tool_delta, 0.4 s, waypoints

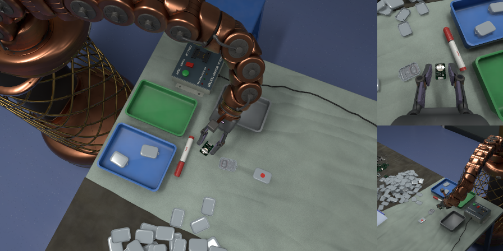R 53 873 225, -41 74 -53, -79 0 61, 38. Camera 910, -1 95 31, 100 1 0

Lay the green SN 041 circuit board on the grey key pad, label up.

R489500515500500500500
